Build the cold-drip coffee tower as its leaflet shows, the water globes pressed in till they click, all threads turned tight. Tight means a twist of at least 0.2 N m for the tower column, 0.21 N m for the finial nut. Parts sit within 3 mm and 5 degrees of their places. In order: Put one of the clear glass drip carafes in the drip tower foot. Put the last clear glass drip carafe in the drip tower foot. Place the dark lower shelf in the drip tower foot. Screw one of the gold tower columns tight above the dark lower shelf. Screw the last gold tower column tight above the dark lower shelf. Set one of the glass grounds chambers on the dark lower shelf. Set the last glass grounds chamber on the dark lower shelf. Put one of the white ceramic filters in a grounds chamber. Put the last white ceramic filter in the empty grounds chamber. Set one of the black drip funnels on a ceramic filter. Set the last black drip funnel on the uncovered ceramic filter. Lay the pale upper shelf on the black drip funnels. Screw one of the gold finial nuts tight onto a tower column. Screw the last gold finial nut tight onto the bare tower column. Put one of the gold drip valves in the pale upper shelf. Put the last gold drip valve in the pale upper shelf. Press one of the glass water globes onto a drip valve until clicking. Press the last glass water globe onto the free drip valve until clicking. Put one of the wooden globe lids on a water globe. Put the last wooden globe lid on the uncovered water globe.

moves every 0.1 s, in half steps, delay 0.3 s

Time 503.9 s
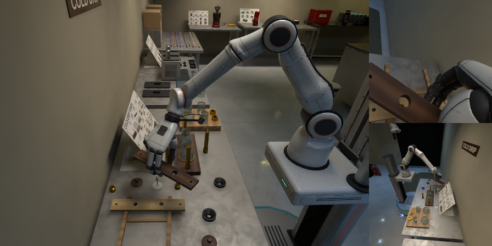C532 R484664434500600499439499421050t522530676i534602678m509602678r485561580l469560572e577532448

R530474587501534498500
R530478585501534498500
R528478588502534499500
R528480588502534499500
R531480589504534499500
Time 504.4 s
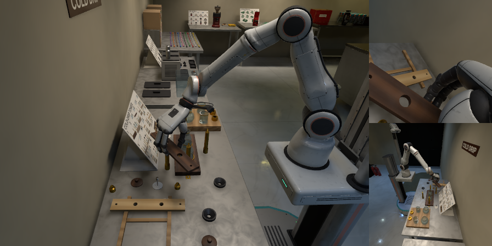C532 R492657458500600499417499444050t522530676i534602678m509602678r485561580l469560572e589526452

R530482587504532499500
R529484591502532499500
R529490590501528498500
R528496586501524498500
R525502574502516499500
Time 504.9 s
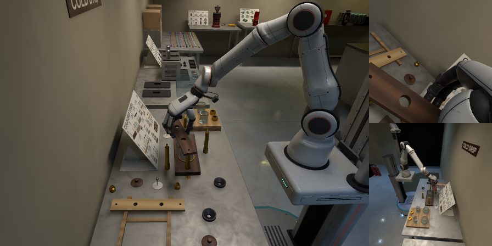C532 R500652481499600499404499473050t522530676i534602678m509602678r485561580l469560572e598522455

R520510559502508499500
R513522540504504499500
R506532523
R505528509
R502512501
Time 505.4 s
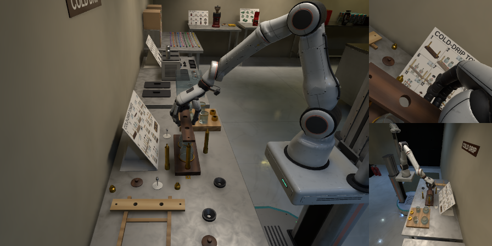C532 R506652503500600499400499492050t522530676i534602678m509602678r485561580l469560572e600523460

hold
R501498498500500500500
hold
R500500500
R499504498
